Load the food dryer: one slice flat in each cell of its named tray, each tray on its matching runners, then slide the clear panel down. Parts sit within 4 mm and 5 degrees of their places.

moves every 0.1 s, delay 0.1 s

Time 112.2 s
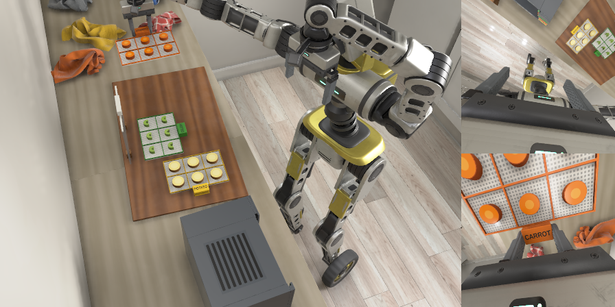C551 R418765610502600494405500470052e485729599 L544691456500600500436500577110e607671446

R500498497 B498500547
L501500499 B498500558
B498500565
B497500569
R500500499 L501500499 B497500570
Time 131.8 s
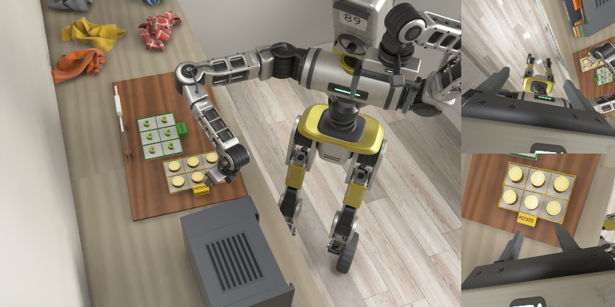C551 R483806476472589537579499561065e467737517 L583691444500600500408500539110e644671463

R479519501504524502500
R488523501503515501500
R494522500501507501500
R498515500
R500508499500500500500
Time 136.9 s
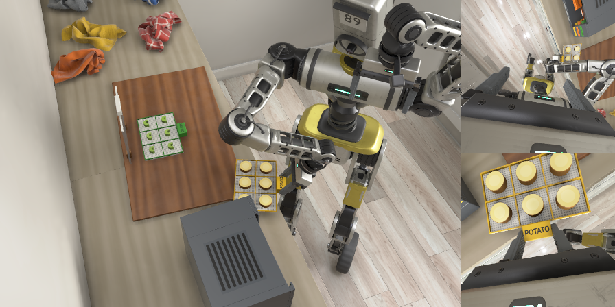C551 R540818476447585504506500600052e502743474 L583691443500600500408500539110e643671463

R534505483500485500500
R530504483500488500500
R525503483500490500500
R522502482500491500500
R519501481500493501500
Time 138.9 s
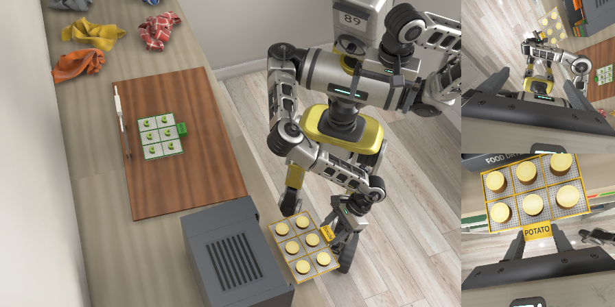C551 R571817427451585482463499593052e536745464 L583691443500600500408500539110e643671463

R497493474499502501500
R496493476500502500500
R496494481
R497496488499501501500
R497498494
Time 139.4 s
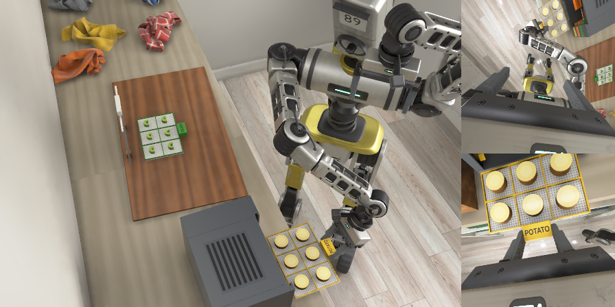C551 R569814414451586483466499594052e540745464 L583691443500600500408500539110e643671463

R497499497
R497499498
R497499499
hold
hold
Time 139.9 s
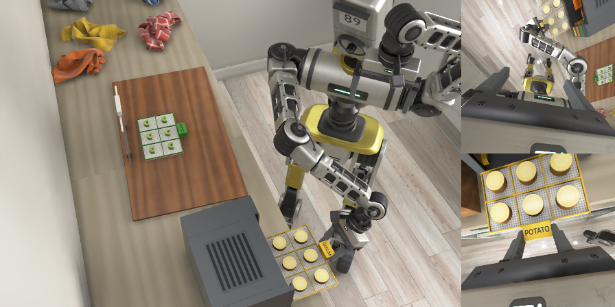C551 R568814413450585483466499594052e540745464 L583691443500600500408500539110e643671463

R501499500499500501500
hold
hold
R498501500
R495502499
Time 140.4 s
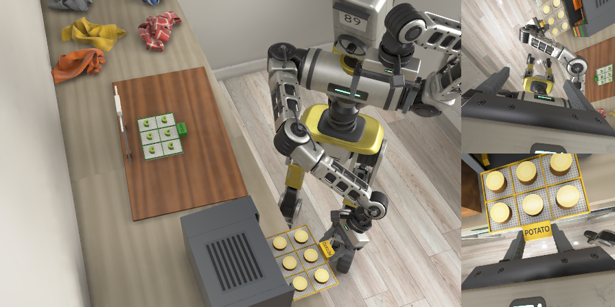C551 R568814413450585482466500594052e541745464 L583691443500600500408500539110e643671463

R492501497
R489500496
R489499496
R490499496
R493499497
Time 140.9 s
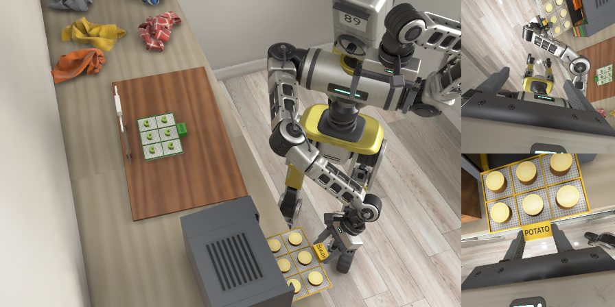C551 R563815411450585482466500594052e537745464 L583691443500600500408500539110e643671463

R495499498
hold
R499499500
hold
hold
R496500499
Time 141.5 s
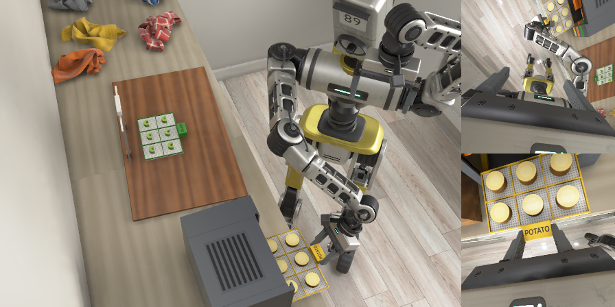C551 R561815411450585482466500594052e536745464 L583691443500600500408500539110e643671463

R490500497
R482499493
R475499490
R468500488
R464500487
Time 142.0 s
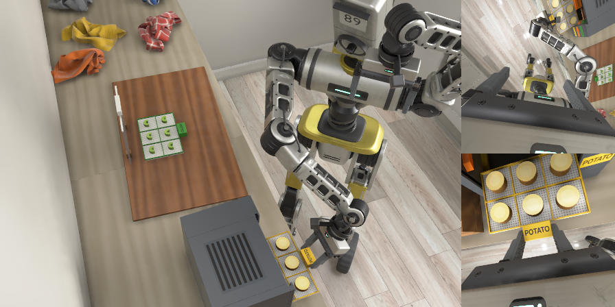C551 R552815407450585482466500594052e531744464 L583691443500600500408500539110e643671463

R462499487
R463499487e485496502
R467500488
R472500489
R480500493
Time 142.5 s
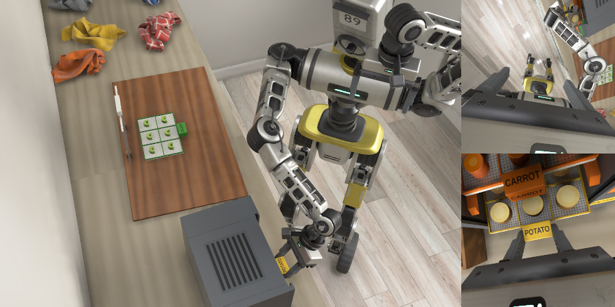C551 R533815400450585482466500594052e522744466 L583691443500600500408500539110e643671463

R487500496
R494501498
R497503499500500500510
hold
hold
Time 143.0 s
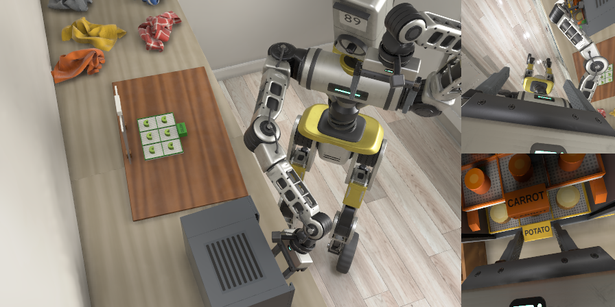C551 R527816399450585482466500594062e520745466 L583691444500600500408500539110e643671463

hold
R502500501
R508499503499500502500
R513498505498500504500
R515498505498500506500
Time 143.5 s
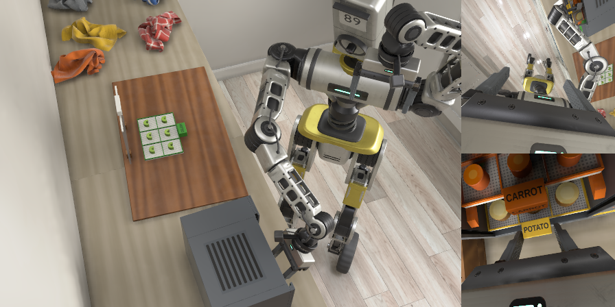C551 R529816399449584481466500594062e520745466 L583691444500600500408500539110e643671463

R513498505497500507500
R508499503498500505500
hold
hold
R499500500500500500465
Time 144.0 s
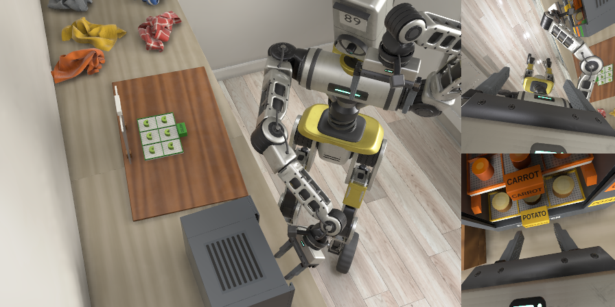C551 R534815401442579479466500594062e525745465 L583691444500600500408500539110e643671463

hold
hold
R500500500
hold
R498500499
R495500498
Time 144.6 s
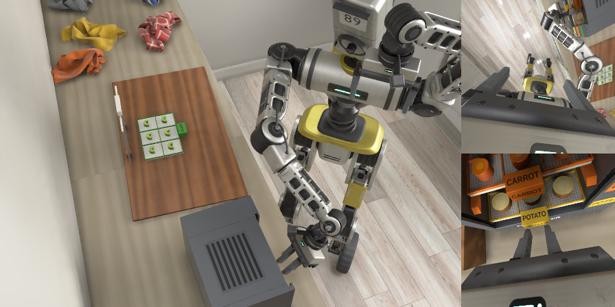C551 R534815401442579479466500594027e525745465 L583691444500600500408500539110e643671463

R492500497
R489500497
R485500495
R483500494
R486500495
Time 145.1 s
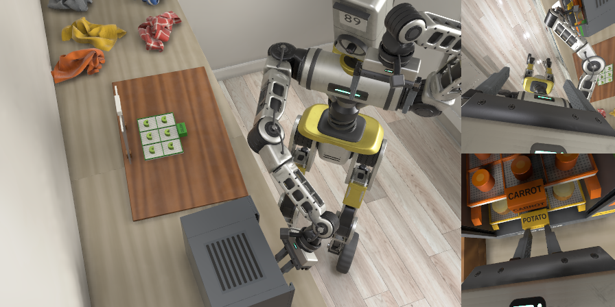C551 R528815399442579479466500594027e522745466 L583691444500600500408500539110e643671463

R491500497
R496500498
R498500499
hold
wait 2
R506499502500500499500
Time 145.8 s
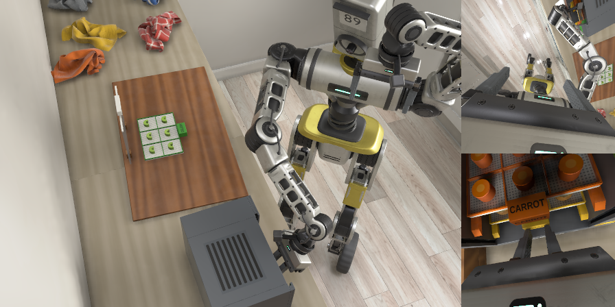C551 R524815398442579479466500594027e521745466 L583691444500600500408500539110e643671463

R513498505501500499538
R520494507501500498500
R522488507501500497500e504490498
R512480504501500497500e499484499
R499475500501500498500
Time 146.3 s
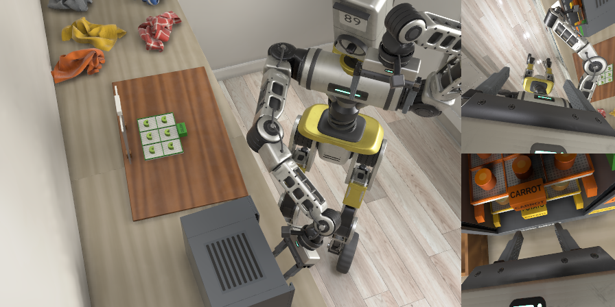C551 R532812400445581480466500594065e522743466 L583691443500600500408500539110e643671463

R487479496501500497500
R480486493501500497500
R476493491501500498500
R477499491501500498500
R481502493501500498500
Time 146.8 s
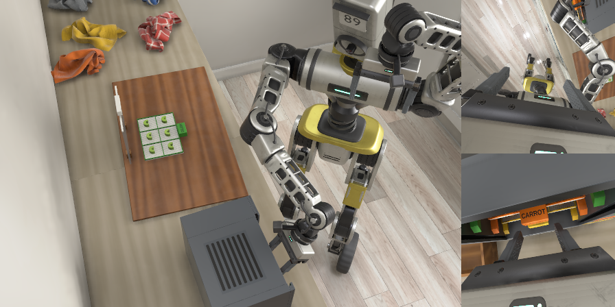C551 R525803398448584481466500594065e517737467 L583691444500600500408500539110e643671463

R487502495
R494501498
hold
R500500500
R500500500500500500475
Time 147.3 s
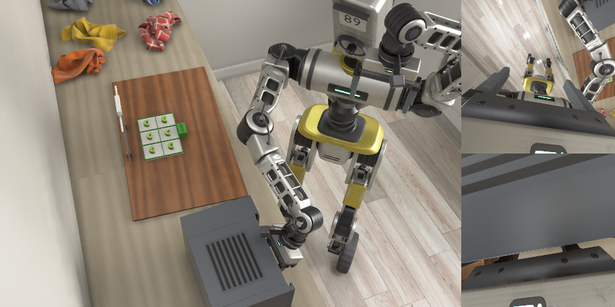C551 R519804396450585482466500594065e515738468 L583691444500600500408500539110e643671463

R500500500
hold
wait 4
R502498500
R505497501
R510497503
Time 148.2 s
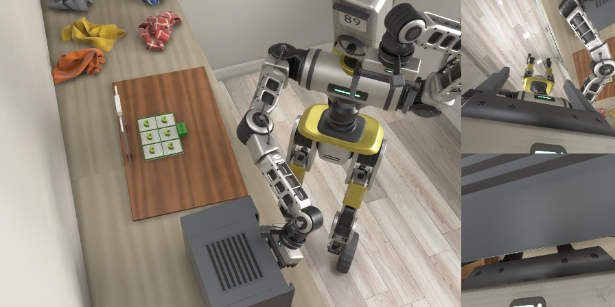C551 R520803396450585482466500594052e515738468 L583691443500600500408500539110e643671463

R513498505
R514498506
R514499506
R515499505
R516499505
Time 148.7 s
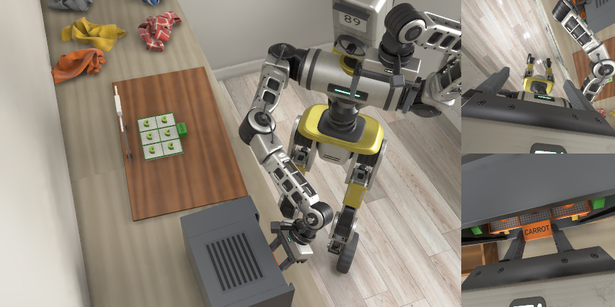C551 R527803399450585482466500594052e516737467 L583691444500600500408500539110e643671463

R517499506e507497498
R516499506e507497498
R515500506e507498498
R516500506e508497498
R516499506e508497498
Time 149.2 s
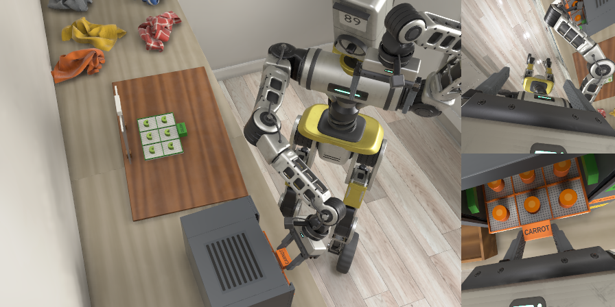C551 R536803402450585482466500594052e520736466 L583691443500600500408500539110e643671463

R517498506e508500498
R518499506e509500498
R517500506
R517499506
R518500507
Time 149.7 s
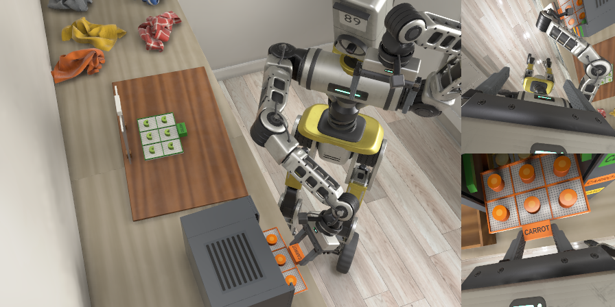C551 R545802405450585482466500594052e524736465 L583691443500600500408500539110e643671463

R518499507
R519499507
R519499507
R519499507
R520499507
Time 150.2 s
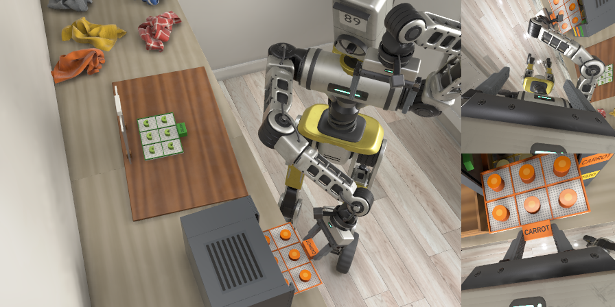C551 R555802409450585482466500594052e529736464 L583691443500600500408500539110e643671463

R520499508
R520499508
R520499507
R515499505
R509499504
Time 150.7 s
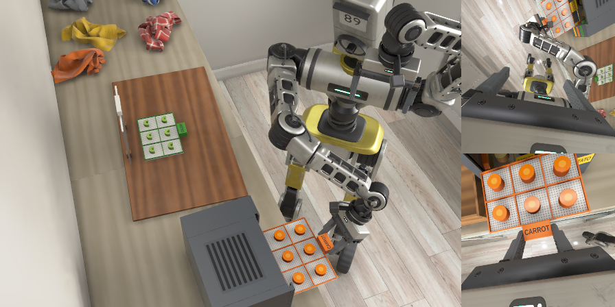C551 R565802412450585482466500594052e536737464 L583691444500600500408500539110e643671463

hold
R501500500
hold
hold
R500500504
R500502509499499501500
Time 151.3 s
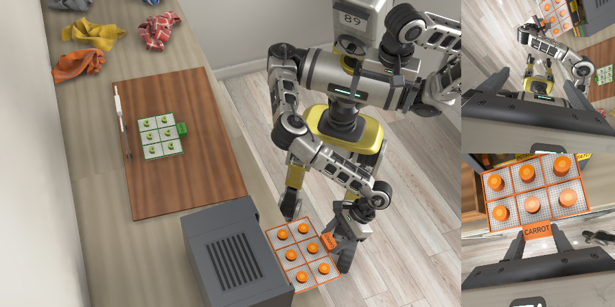C551 R568802413450585482466500594052e538737464 L583691443500600500408500539110e643671463

R500504516499498501500
R499507522500497500500
R498508526501496500500e486497501
R498509528501496501500e488498501
R498510530500496501500e489501501
